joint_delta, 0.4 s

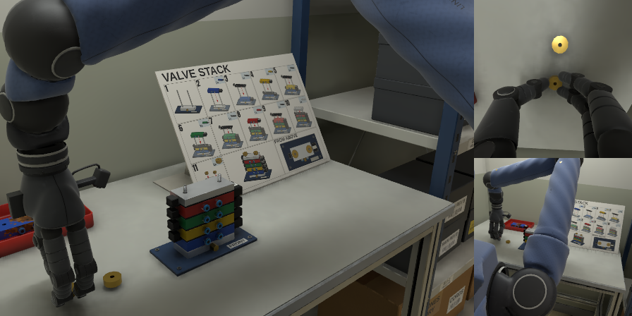R joints 130 10 -116 104 -63 34 12, 685 93 34, 0 0 -100, -99 15 0, 14, tips 0 -18 176, 15 19 178, -15 18 178. Torso joints 412. Base. Camera 152 331 427, 61 -71 -36, -76 -65 0

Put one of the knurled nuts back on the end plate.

R577506465501533569184486t500513495i500488496m500490496 B500500500
